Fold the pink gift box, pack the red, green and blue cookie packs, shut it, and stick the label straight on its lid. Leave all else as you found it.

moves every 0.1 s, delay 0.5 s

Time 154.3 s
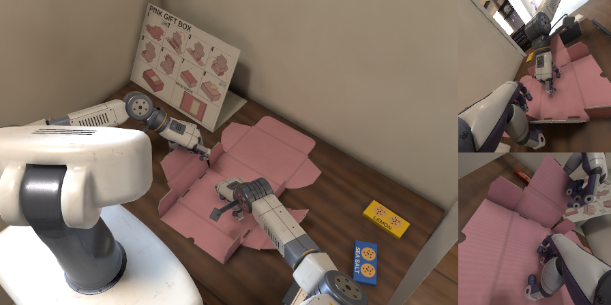C553 R496777417501600501447500585030t514516607i516578607m506544574r490540566l479539559e547713326 L470751441516599498404516522032t514486607i516421608m506456574r490460566l479461559e370702413

L503492502t500500499l500499500
Lt499502501
Lt499503501
hold
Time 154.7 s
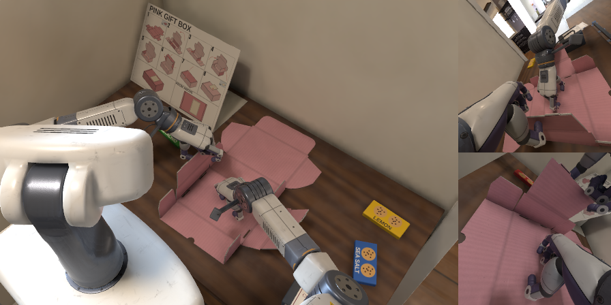C553 R496776417501600501447500585030t514516607i516578608m506544574r490540566l479539559e547713326 L479742434517598497404517522030t516483607i516421608m506456574r490460566l479461560e373702415

Ri500501501 L491507497501503501500t500494500i501511500
L476514486504509502500t500495500
L462521477507514503500i500501499e466471491
L456523473508516503500t501490497i501505497m500500498r500500498l500500498e463463490
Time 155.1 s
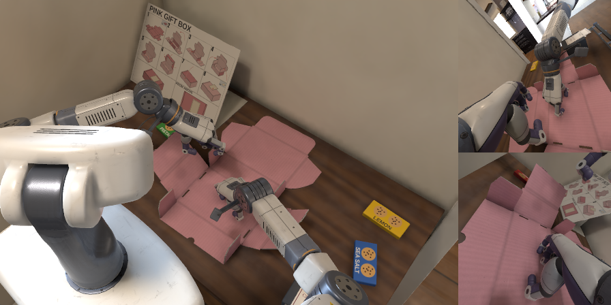C553 R496776417501600501447499585030t514516607i516578608m506544574r490540566l479539559e547713326 L481736433517599497404517521028t517481606i516421608m506456574r490460566l479461560e373701417

L456524472508516503500t500498500i500503500m501500500r499500500l500501500
L457525472508516503500m500500501r500500501
Ri499502500 L462531476508516503500t500502501i500501501m500500501r500500501l500500501
Rt506503503 L470540482508516503500t501492497i501508496m500500498r500499498l500499498
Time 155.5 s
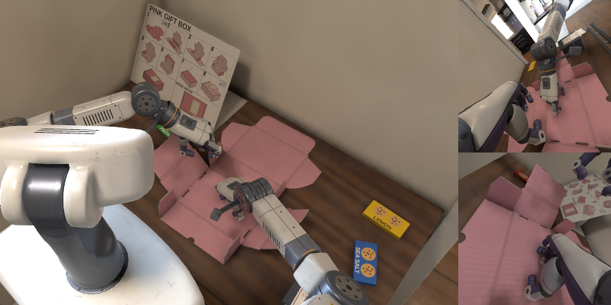C553 R496776417501600501447499585030t514516607i516578608m506544574r490540566l479539559e547713326 L477737431516599498405516526022t516479607i517429608m506456574r490460566l479461560e370699416

L481538490507513503500t501498500i500499500m499500500r499500500l500499500
Ri499501501 L492524497i500498501m500500501r500500501
Li499496502m500500501
hold
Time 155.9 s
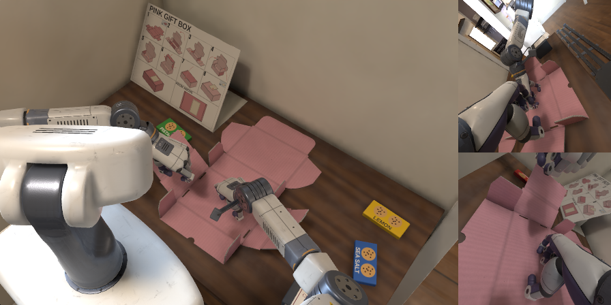C553 R496776417501600501447500585030t514516607i516578608m506544574r490540566l479539559e547713326 L460746420512599507412508546016t516475606i517432608m507456574r490460566l479461559e357683412

hold
hold
Rt506502504
L500501503
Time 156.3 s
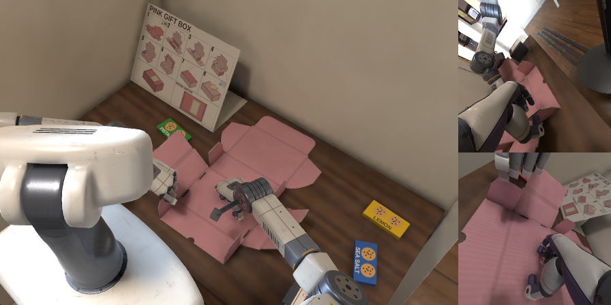C553 R496777417501600501447500585030t514516607i516579607m506544574r490540566l479539559e547713326 L452758414511598514421500561013t517473606i518433607m506457574r490460566l478461559e355681411

hold
Ri499500502
Rt506502504
hold
Ri499501501
L501506502t500498499i500501499
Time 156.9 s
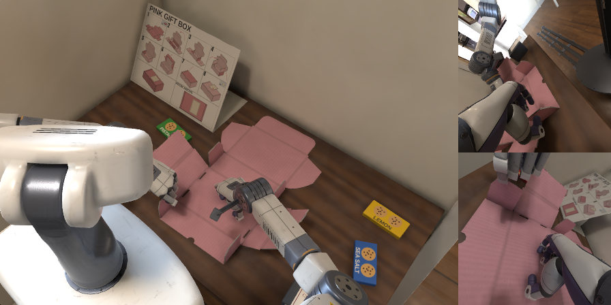C553 R496777417501600501447500585030t514516607i516579607m506544574r490540566l479539559e547713326 L452758414511598514421500561015t517474607i517433608m506456574r490460566l478460560e355682411

Rt507502503 L502513501t500495498i501504498m500500498r500500498l501500499
L502517501t500495500i500505500m500500501r499500500l500501500
L501515502i500504501m500500501r500500501
Rt506502504 L501510502i500503501m500500501r500500501
Ri499502501 Lt500499500
Li500501500
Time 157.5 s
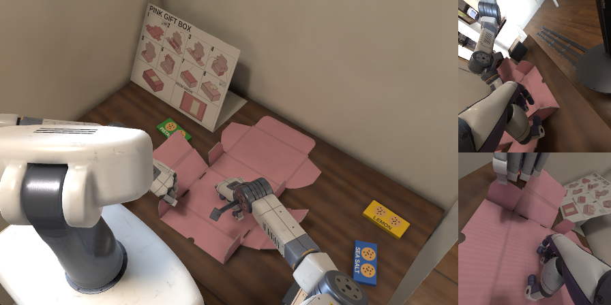C553 R496776417501600501447500585030t514516607i516578608m506544574r490540566l479539559e547713326 L452758414511598514421500561014t517474606i517433607m506456574r490460566l478460560e355682410

Rt507502503 L500502503t500499499i500504499m500500499r500500499l501499499
Lt500497500i500504500m500499500r500500499l501500500
Lt500496500i500505500m500500501r500499500
Rt506502504 Li500504501m500500501r500500501
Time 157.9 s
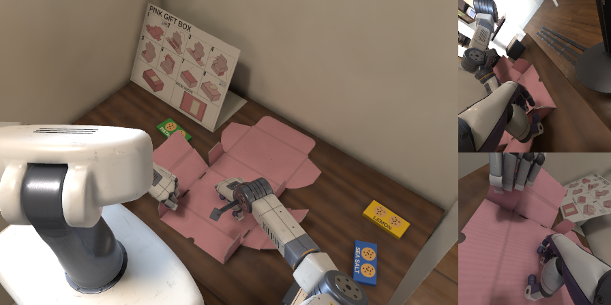C553 R496776417501600501447500585030t514516607i516578608m506544574r490540566l479539559e547713326 L452763414511598514421500561007t517469606i518437608m506457574r490460566l478461560e356687409

Lt500497500i501505500
Li501505500
Lt500498500i501505499
Lt500497500i500503500
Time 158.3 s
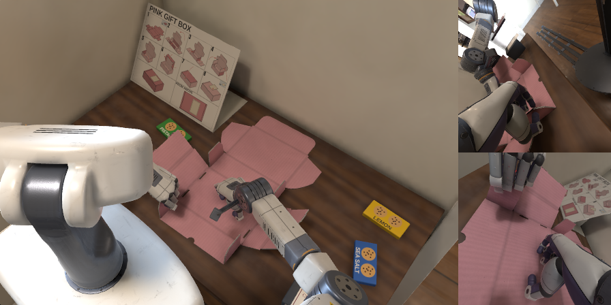C553 R496776417501600501447500585030t514516607i516578607m506544574r490540566l479539559e547713326 L452764414511598514421500561003t517467606i518441608m506456574r490460566l479461559e356687409

Lt500500499i500502499m500500499r500500499
Lt501496497i501505497m500500497r500500497l500499498
Lt501493495i502508494l501500497
Rt505502504 L502500504t501492495m500500497r500500497l501500497
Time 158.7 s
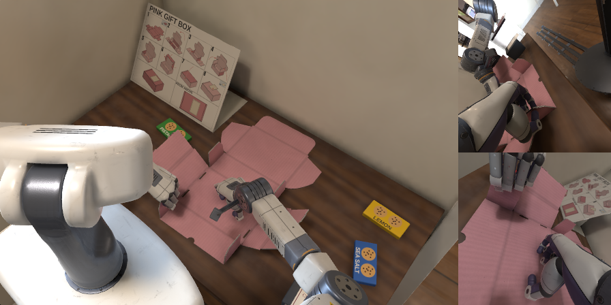C553 R496776417501600501447500585030t514516607i516578607m506544574r490540566l479539559e547713326 L452764414511598514421500561000t517463606i519446608m506457575r490460567l479461560e356687409

L503498506t501491496i501509495m500500497r500500497l501500497
L506495509m500500497r500500497
L508494512m500500497r500500497l500500498
L511494516i500509494m500500497r500500497l500500498
L514494519
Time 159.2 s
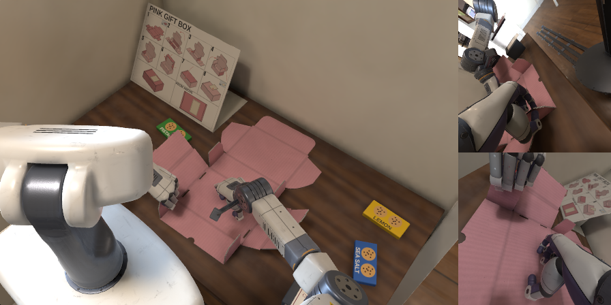C553 R496776417501600501447500585030t514516607i516578607m506544574r490540566l479539559e547713326 L452764414511598514421500561000t518463606i520448608m506457572r490460564l479461558e356687409

L516495522m500500497r500499497l500499498
L518498525
L519502526
L519506526t500491495m500499498r499499499l500499499
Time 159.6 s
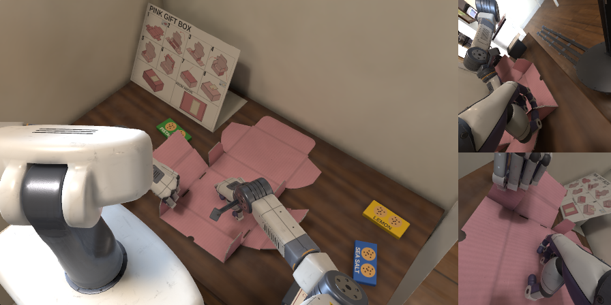C553 R496776417501600501447500585030t513516607i516578607m506544574r490540566l479539559e547713326 L454762416511598514420500561000t518462606i521448608m506457568r490460561l479461555e357689409

L518509525
L517513523499500501500
L515515521497500502500m500499499r500498499l500499499
L513516518495501504500
